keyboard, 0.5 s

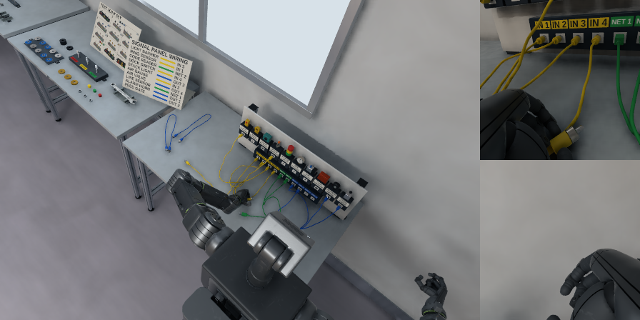R 760 999 328, -22 26 94, 97 -1 23, 14, tips 14 21 91, 14 59 92, 5 36 63, -8 34 55, -18 32 50. L 225 1391 796, 58 81 4, 0 5 -100, 6, tips 15 -27 90, 15 -55 91, 5 -36 62, -8 -34 55, -18 -32 49. Base. Camera 1390, 10 79 60, 99 -13 0

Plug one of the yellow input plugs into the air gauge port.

L> x6 thumb 0 -8 -3 index 1 8 -4 middle 0 0 -5 ring 0 0 -4 little 0 0 -4
